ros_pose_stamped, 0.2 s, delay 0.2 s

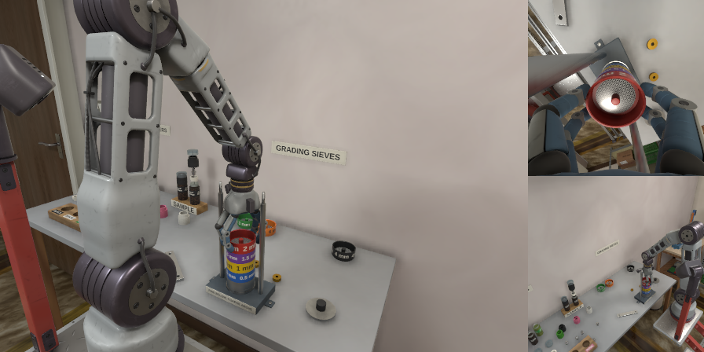R 606 -17 172, 0 1 -100, 89 -46 0, 68, tips 18 -42 146, 18 41 146, -18 40 146, -18 -40 146. Base. Camera 6 -414 599, 83 46 -32, 49 -87 3
pose: {position: {x: 0.6055, y: -0.0171, z: 0.1721}, orientation: {x: -0.855, y: -0.518, z: -0.001, w: 0.003}}
gripper: {position: 0.0678}
thumb: {thumb_x: 0.0183, thumb_y: -0.0423, thumb_z: 0.1462}
index: {index_x: 0.0184, index_y: 0.0415, index_z: 0.1465}
middle: {middle_x: -0.0184, middle_y: 0.0404, middle_z: 0.1464}
ring: {ring_x: -0.0184, ring_y: -0.0404, ring_z: 0.1464}
base: {forward: 0.0000, left: 0.0000, turn_left: 0.000}

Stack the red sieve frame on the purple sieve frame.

pose: {position: {x: 0.6055, y: -0.0171, z: 0.1718}, orientation: {x: -0.855, y: -0.519, z: -0.001, w: 0.002}}
gripper: {position: 0.0736}
thumb: {thumb_x: 0.0185, thumb_y: -0.0460, thumb_z: 0.1463}
index: {index_x: 0.0184, index_y: 0.0450, index_z: 0.1464}
middle: {middle_x: -0.0184, middle_y: 0.0440, middle_z: 0.1463}
ring: {ring_x: -0.0184, ring_y: -0.0443, ring_z: 0.1466}
base: {forward: 0.0000, left: 0.0002, turn_left: 0.000}
